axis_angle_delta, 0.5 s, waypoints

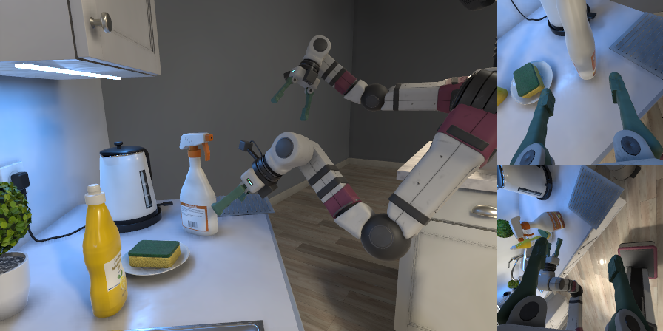R 570 27 311, 21 49 -85, -49 -70 -52, 100. L 557 344 109, 75 11 -65, 14 -99 0, 91. Camera 77 897 365, 59 -78 -23, -80 -60 -4

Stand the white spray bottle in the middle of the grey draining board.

right position: 0.0 0.1 0.0; rotation: 0.17 -0.74 0.66 0.1
left position: 0.4 -1.2 0.1; rotation: -0.15 -0.39 -0.91 1.7
